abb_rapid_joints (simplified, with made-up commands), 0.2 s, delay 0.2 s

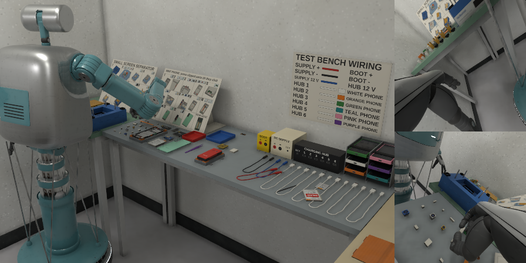R joints 43 38 -35 90 86 -88 -54, 441 -201 844, -18 1 -98, 5 100 0, 5, tips 18 32 107, 18 61 107, 7 43 74. L joints -66 -9 23 129 60 -29 -56, 80 305 720, 0 0 -100, -100 -1 0, 96, tips 15 12 123, 21 -106 124, 4 -106 125. Torso joints 295. Base. Camera -1222 -1401 1543, 83 42 -36, 45 -89 -1
T_ROB_R: MoveAbsJ [42.5,38.4,-35.1,89.8,85.6,-87.7,-54.3], v10, fine, tool0;
T_ROB_R: g_MoveTo 4.9;
T_ROB_R: Set_thumb [18.3,32.2,106.8];
T_ROB_R: Set_index [18.0,60.9,107.5];
T_ROB_R: Set_middle [6.6,43.2,73.9];
T_ROB_L: MoveAbsJ [-66.3,-9.4,23.4,128.7,59.6,-29.0,-55.7], v10, fine, tool0;
T_ROB_L: g_MoveTo 96.0;
T_ROB_L: Set_thumb [15.2,12.0,123.1];
T_ROB_L: Set_index [21.2,-105.7,124.2];
T_ROB_L: Set_middle [4.1,-106.2,125.3];
Set_torso [295.4];
Set_base [0.0,0.0,0.0];

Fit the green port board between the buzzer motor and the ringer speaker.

T_ROB_R: MoveAbsJ [51.2,26.8,-39.4,70.2,83.6,-89.6,-55.5], v400, fine, tool0;
T_ROB_R: g_MoveTo 4.5;
T_ROB_R: Set_thumb [18.3,31.6,106.7];
T_ROB_R: Set_index [18.7,60.3,107.9];
T_ROB_R: Set_middle [6.5,43.3,74.1];
T_ROB_L: MoveAbsJ [-66.4,-9.4,23.3,128.6,59.7,-28.9,-55.8], v10, fine, tool0;
